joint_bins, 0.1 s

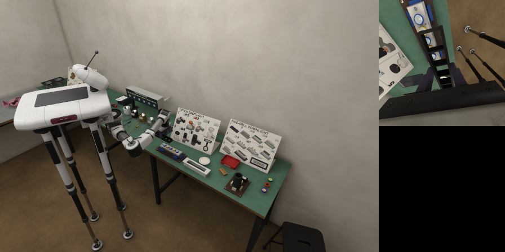R joints 84 93 -77 126 -69 95 -74, 575 -98 192, -9 18 -98, -88 -47 0, 41. Torso joints 674. Base. Camera 198 -1441 1247, 34 75 -57, 91 -41 0

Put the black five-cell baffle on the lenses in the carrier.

130 123 119 129 118 124 125 72 128 128 128 128
